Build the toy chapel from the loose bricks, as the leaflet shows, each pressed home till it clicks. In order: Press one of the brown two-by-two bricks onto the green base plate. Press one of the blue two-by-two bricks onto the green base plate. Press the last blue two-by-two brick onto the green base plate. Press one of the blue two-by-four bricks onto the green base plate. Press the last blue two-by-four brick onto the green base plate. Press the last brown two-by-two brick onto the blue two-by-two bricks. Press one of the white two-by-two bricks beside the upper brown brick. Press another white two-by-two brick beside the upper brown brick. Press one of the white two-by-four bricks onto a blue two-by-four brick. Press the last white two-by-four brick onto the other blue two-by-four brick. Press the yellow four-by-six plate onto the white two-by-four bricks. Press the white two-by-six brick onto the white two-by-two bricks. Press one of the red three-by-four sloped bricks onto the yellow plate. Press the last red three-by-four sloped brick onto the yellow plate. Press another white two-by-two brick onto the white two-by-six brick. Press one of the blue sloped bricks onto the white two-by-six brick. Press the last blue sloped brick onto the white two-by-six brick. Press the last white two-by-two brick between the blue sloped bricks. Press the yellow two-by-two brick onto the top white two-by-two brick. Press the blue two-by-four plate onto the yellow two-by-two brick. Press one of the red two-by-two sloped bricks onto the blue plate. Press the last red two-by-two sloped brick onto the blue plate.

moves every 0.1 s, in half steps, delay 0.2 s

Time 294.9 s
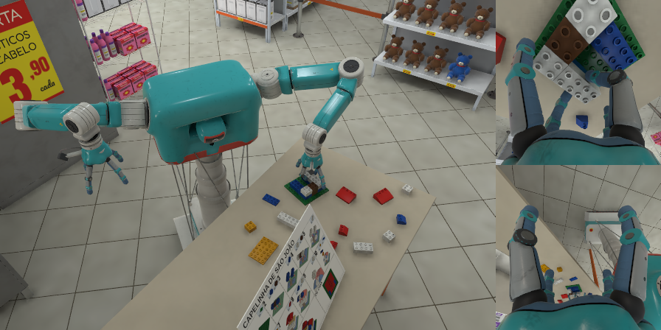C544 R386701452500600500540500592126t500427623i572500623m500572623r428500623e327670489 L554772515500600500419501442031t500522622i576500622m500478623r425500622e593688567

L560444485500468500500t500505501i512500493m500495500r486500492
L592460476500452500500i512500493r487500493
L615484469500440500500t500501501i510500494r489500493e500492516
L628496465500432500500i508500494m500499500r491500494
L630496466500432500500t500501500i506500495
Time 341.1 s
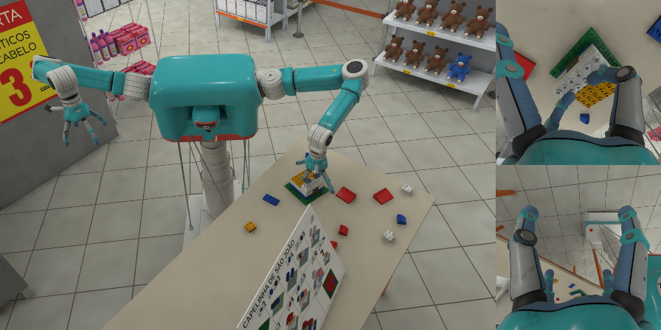C544 R355701503500600500569500572126t500427623i572500623m500572623r428500623e312670558 L555762501499600501418500442025t500523611i596500608m500485611r404500609e594684556

L499502502t500495500m500505500
L500502500t500495500m500506500
L500502500t500495500m500506500
L502502501498500499500t500495500m500506499
L501504503t500495500
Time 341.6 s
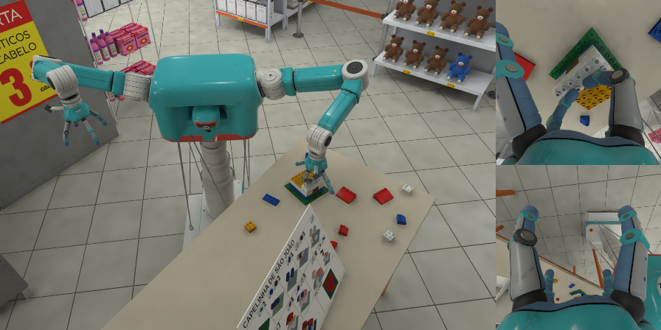C544 R355701503500600500569500572126t500427623i572500623m500572623r428500623e312670558 L555763501500600501418500442011t500516611i596500608m500492612r404500609e594684556

L499506502t500495500
L499510502t500495500
L501514503t500495500m500501500
L501518505t500495500
L501526505503500499500t500496501
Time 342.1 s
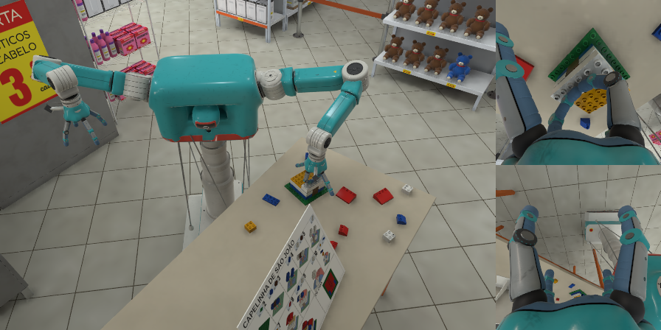C544 R355701503500600500569500572126t500427623i572500623m500572623r428500623e312670558 L555766501500600500419500442000t500508611i596500608m500497611r404500609e594685555

L503532507t500496501
L506534506t500496497i498500502m500508495r501500500
L506536506t500491493i495500504m500517487r503500503
Lt500488490i495500504m500522481r506500505
L504530505504500500500i495500504m500521483r506500505
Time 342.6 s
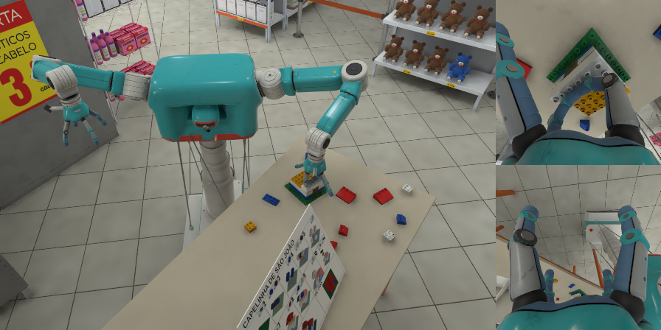C544 R354701504500600500569500572126t500427623i572500623m500572623r428500623e312669558 L555767501500600499418500442000t500505607i596500609m500496607r405500610e594685555

L504530505i495500504r506500504
Li495500504r505500503
Li494500504r504500503
L504534505i494500504r506500503
L504536505i494500504r506500503
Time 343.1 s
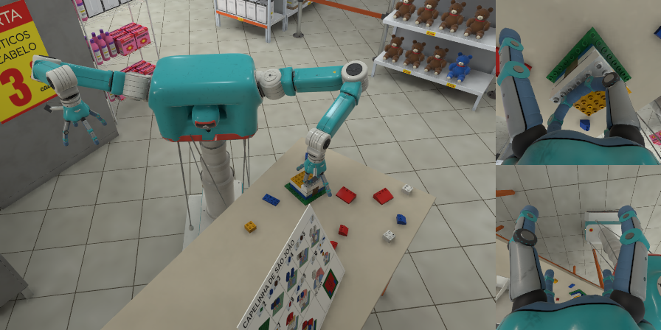C544 R354701504500600500569500572126t500427623i572500623m500572623r428500623e312670558 L555767501500600500418500442000t500505607i588500615m500496607r414500616e594686555

L506538506i494500503r503500502
L506540506i495500503m500521484r504500502
hold
Li496500502r502500501
Li498500501r502500501
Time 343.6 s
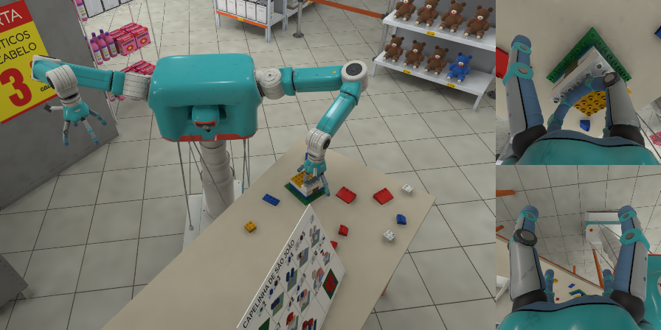C544 R354701504500600500569500572126t500427623i572500623m500572623r428500623e312670558 L555767501500600500418500442000t500505606i580500620m500496606r420500620e594686555

hold
L504538505i498500500
L504526505
L501514505500500500500
L501500505
L501488503
L499478502t500491494i505500498m500514488r496500498
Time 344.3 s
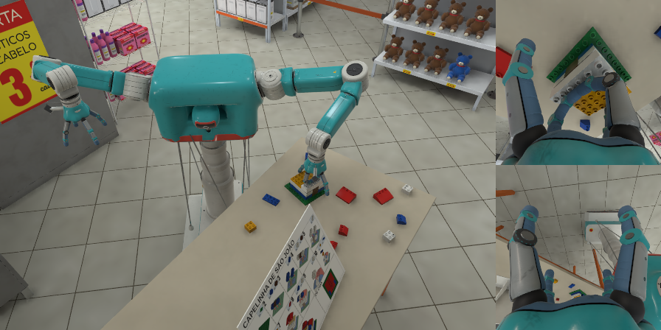C544 R354701503500600500569500572126t500427623i572500623m500572623r428500623e312670558 L555767501500600499418500442000t500505608i575500621m500497608r423500621e594686555

L499472502t500498498i514500492m500503496r489500493
L500476500t500504501i514500492m500494501r483500489
L498484499t500498502i516500489m500500502r484500489
L495496497t500499500i510500493m500503500r491500493
L491506495t500493495i503500498m500512492r499500499
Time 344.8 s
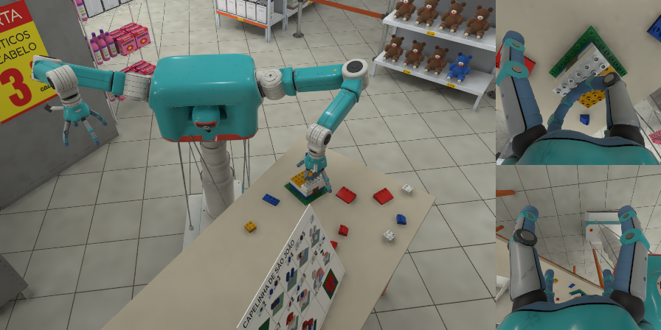C544 R355701503500600500569500572126t500427623i572500623m500572623r428500623e312670558 L555762501500600500418500442000t500507610i588500615m500495609r410500614e595684557

L491512492t500491492i495500504m500515488r505500504
L491512492t500496497i495500504m500507495r508500506
L493510496t500499499i495500504m500503498
L498508499i495500504m500502498r501500500
L501510503t500499499i495500503r496500497
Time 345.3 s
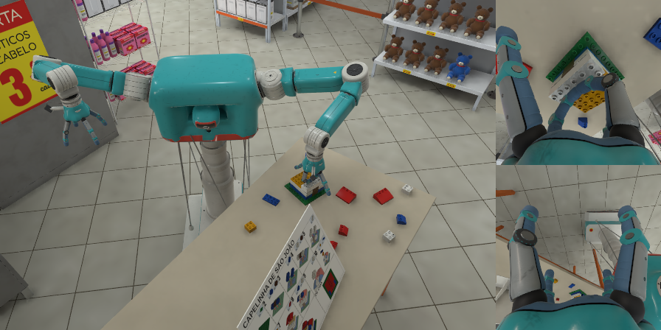C544 R355701503500600500569500572126t500427623i572500623m500572623r428500623e312670558 L553764499500600500418500442000t500506610i591500613m500497610r413500616e594685554

L501516503t500499499i498500501m500502498e497498493
L500520504502500501500i500500499r494500496
L500522504t500496497i501500499m500506497r495500496
L501528505503500499500t500490492i499500500m500514490
L500532507t500485488i497500502m500521483r499500499
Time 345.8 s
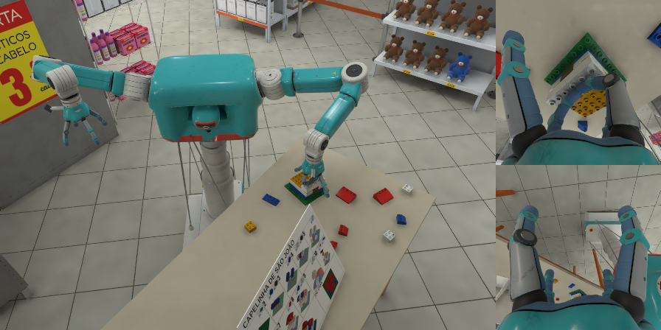C544 R354701504500600500569500572126t500427623i572500623m500572623r428500623e312670558 L553767500500600500419500442000t500507610i586500616m500496608r413500616e594685552

L500532507t500484488i496500503r501500500
L500532507504500500500t500485489i496500503r501500500
Li494500503
hold
Li495500503r498500498
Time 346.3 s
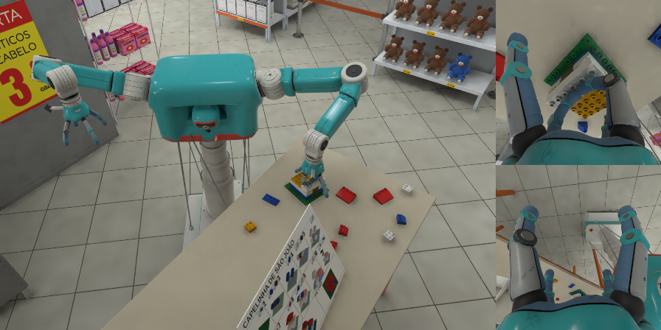C544 R354701504500600500569500572126t500427623i572500623m500572623r428500623e312670558 L553767499500600500418500442000t500506608i583500618m500496606r417500619e594686552

L502534508
L502536508
L502538508
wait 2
L502526508503500499500
L501514505500500500500
L502500504
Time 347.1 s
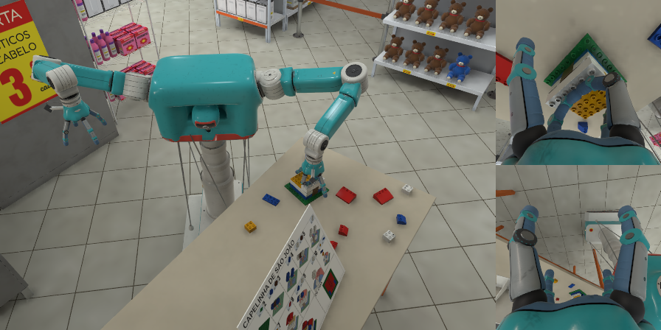C544 R354701504500600500569500572126t500427623i572500623m500572623r428500623e312670558 L553767499500600499418499442000t500506608i577500622m500496606r419500620e594686552

L501488503t500485489i501500499
L501478503t500489491i505500497m500515488
L499472502t500498498i511500494m500503497r492500494
L499476502t500504501i511500493m500494501r487500491
L500484500t500497501i515500489m500500501r485500488
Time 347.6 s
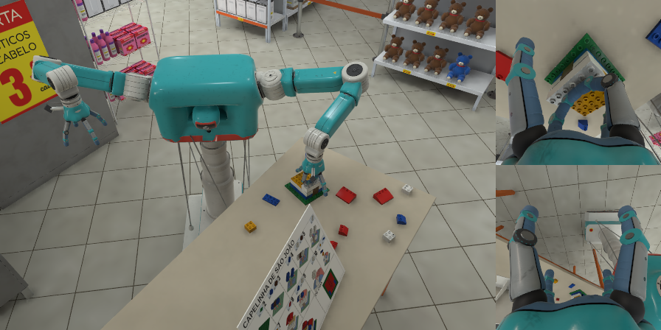C544 R355701503500600500569500572126t500427623i572500623m500572623r428500623e312670558 L553766500500600499418500442000t500505610i577500622m500498609r419500620e594685554

L503496502t500497498i509500493m500505497r489500491
L509506505t500495497i505500496m500508496r496500497
L511510509t500495495i499500501m500511493r502500501
L510510506502500501500t500499499i493500505m500503499r505500504
L507508504i495500503r503500502
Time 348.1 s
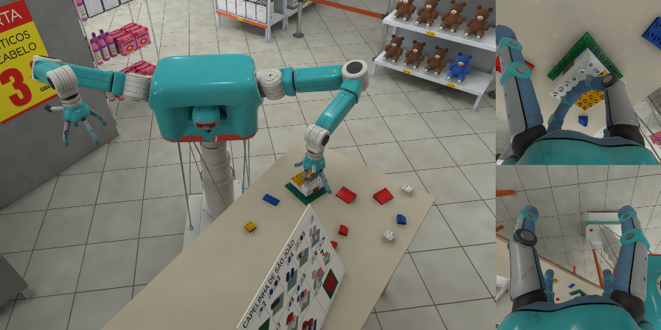C544 R355701503500600500569500572126t500427623i572500623m500572623r428500623e312670558 L554762500500600499418500442000t500506611i593500611m500496610r409500613e594684555

L502508504t500499499i498500501r503500502
L501512503i498500501m500502498r499500499
L501516503501500498500
L501520503r495500496
L501524505t500496498i500500501m500506496r495500496
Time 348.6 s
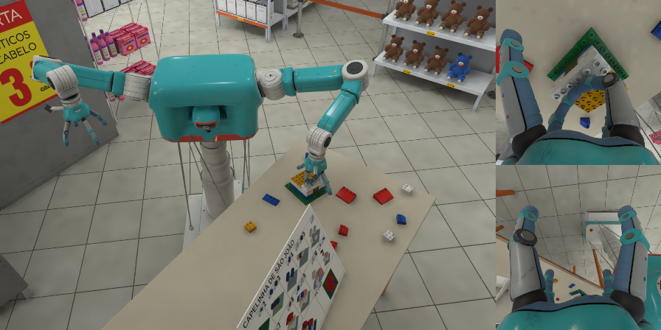C544 R355701503500600500569500572126t500427623i572500623m500572623r428500623e312670558 L555765501499600500418500442000t500507611i588500615m500497611r415500617e594685556

L503528507t500491494i499500500m500515488r496500497
L504532509504500500500t500487490i497500502m500521480r498500498
L504532509t500486490m500522480r499500500
Lt500486491i494500503m500522481r501500500
Li494500503m500522482r501500500
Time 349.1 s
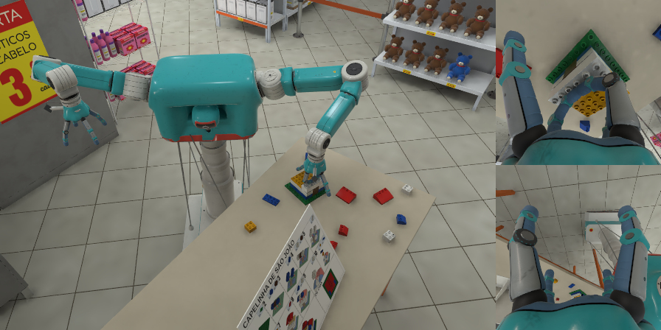C544 R354701504500600500569500572126t500427623i572500623m500572623r428500623e312670558 L554767501500600499418499442000t500505607i585500617m500496608r413500616e594685555

L505532510i495500503r502500501
Li495500502r506500503
L505534510i496500502
L505538510r506500503
L505540510r505500503
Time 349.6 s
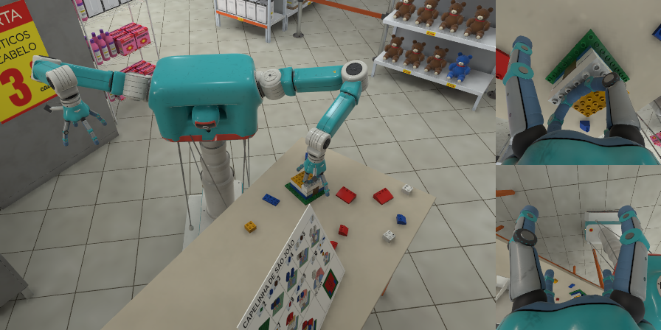C544 R354701504500600500569500572126t500427623i572500623m500572623r428500623e312670558 L554767501499600499418499442000t500505607i578500621m500496607r416500618e594685555

L505542510r504500502
hold
hold
L504528509503500499500
L503516507500500500500
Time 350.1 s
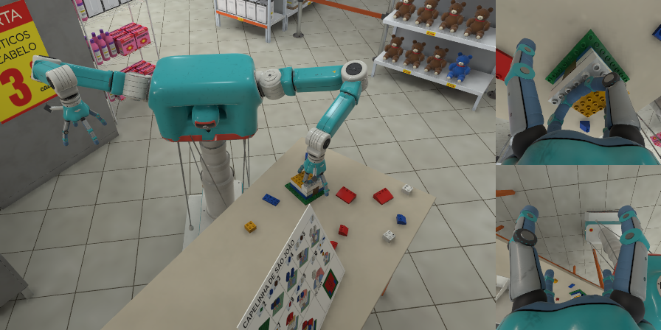C544 R354701504500600500569500572126t500427623i572500623m500572623r428500623e312670558 L554767501499600499418499443000t500505606i576500622m500496607r424500622e594686555

L501500505
L501486503t500487491
L500476500t500490493i505500497m500516486r495500498
L498468499t500498498i512500494m500504495r487500493
L499474502t500503501i516500491m500495500r485500491
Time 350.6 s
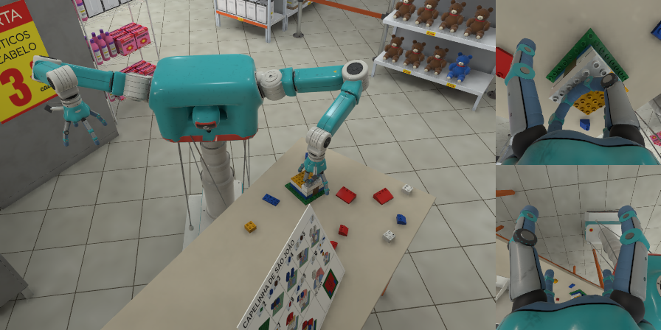C544 R355701503500600500569500572126t500427623i572500623m500572623r428500623e312670558 L555765501499600499418499443000t500505610i576500622m500497610r424500622e595685556

L499484502t500498501i516500489m500500501r485500489
L500496500t500497499i509500493m500506497r491500493
L501504498t500496497i503500498m500509495r499500499
L503510499503500499500t500495495i496500503m500511492r505500504
L503510499t500499499i494500505m500504498r505500504
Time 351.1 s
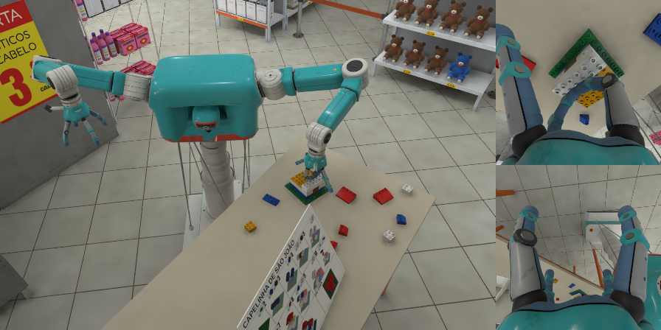C544 R355701503500600500569500572126t500427623i572500623m500572623r428500623e312670558 L554761501499600499418499443000t500505611i594500611m500496611r406500610e595684557

L501510498i495500504r505500504
L500508500t500499499m500503498
L501512503i500500499m500503498r501500501
L500516504r499500499
L500520504501500498500r498500498
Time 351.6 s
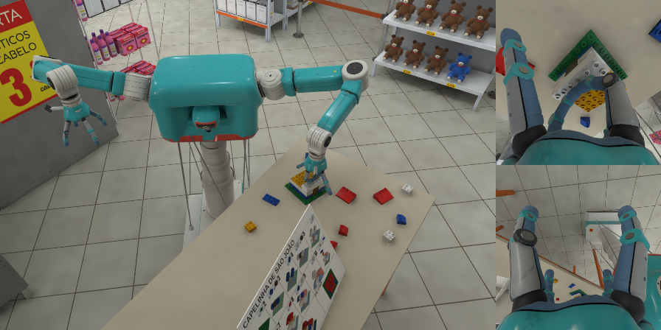C544 R355701503500600500569500572126t500427623i572500623m500572623r428500623e312670558 L555764500500600500418500443000t500506611i589500615m500496611r412500615e594685556

L501522505503500499500t500499499i503500498m500502498
L503526507t500494496i504500497m500511491r497500498
L503532507t500489492i503500498m500519483r497500498
Lt500486490i499500500m500522479r499500499
L502526513t500486491i498500501r502500501
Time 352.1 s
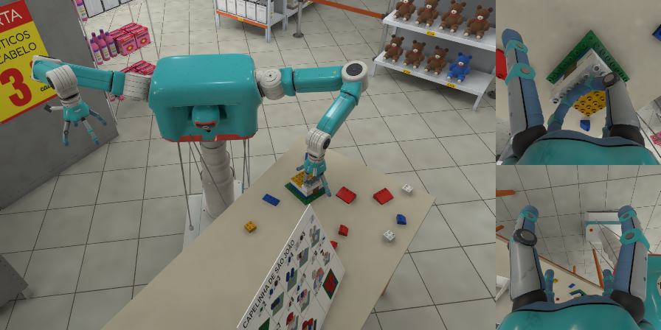C544 R354701504500600500569500572126t500427623i572500623m500572623r428500623e312670558 L555767500500600499418499443000t500505607i588500615m500496609r413500616e594686555

Li497500502m500522482r503500502
Li494500504r505500503
L503524511r506500503
L501518510503500499500m500522481r505500503
L503510507500500500500r505500503
L502500504t500486490r505500502
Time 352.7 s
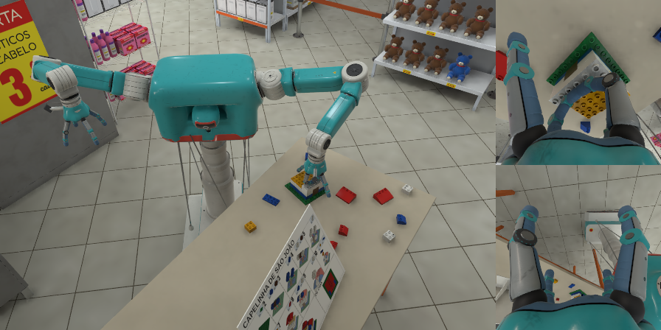C544 R354701504500600500569500572126t500427623i572500623m500572623r428500623e312670558 L555767500500600499418499443000t500505607i583500619m500496608r417500618e594686555

L502490501r503500502
L500474500t500490493i504500497m500516486r497500498
L500460500500502500500t500498498i508500495m500504495r489500493
L506460501500508500500t500512501i513500490m500487500r489500493
L513468498500516500500t500520502i512500491m500477501r487500491
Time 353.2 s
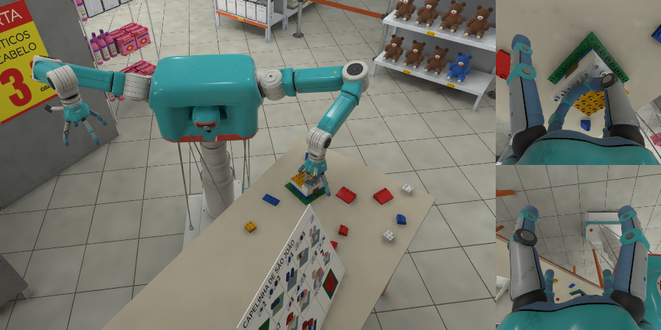C544 R355701503500600500569500572126t500427623i572500623m500572623r428500623e312670558 L555765500499600499418499443000t500504610i581500620m500497610r421500621e595685556

L521480496500524500500t500525504m500470506r491500493
L527492498500530500500t500522509i506500495m500471513r493500494
L531498500501534498500t500520511i503500497m500478511
L529500499501536498500
L530498497500536500500
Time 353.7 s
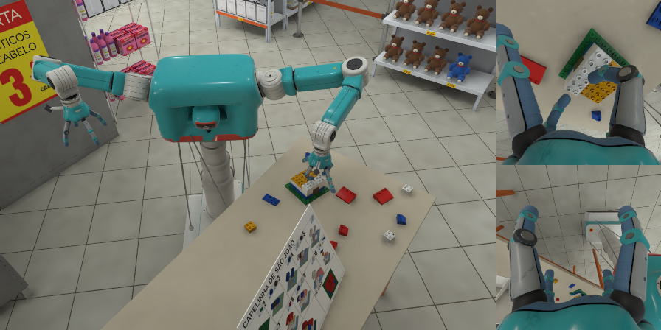C544 R355701503500600500569500572126t500427623i572500623m500572623r428500623e312670558 L558758499499600499411499454038t500526613i594500610m500474614r407500611e595683560

L530498497500536500500i502500498
L529498499500536500500t500501500i503500497
L529498499501536498500t500502500
L530498497501536498500
L530498497500536500500t500501500
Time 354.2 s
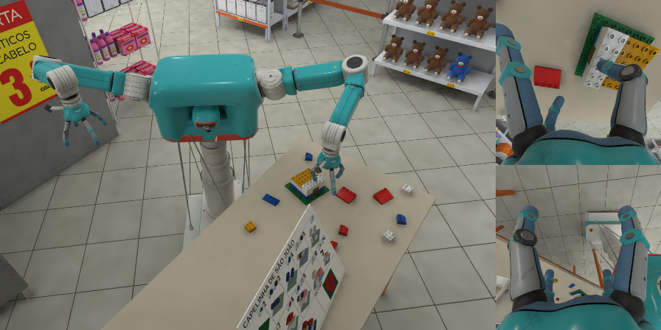C544 R355701503500600500569500572126t500427623i572500623m500572623r428500623e312670558 L566758499499600499401499486071t500542623i594500610m500457623r404500608e595683562

L531498500500534500500
L529498499500534500500
L530498497501536498500
L530498497501536498500
L530496497500536500500
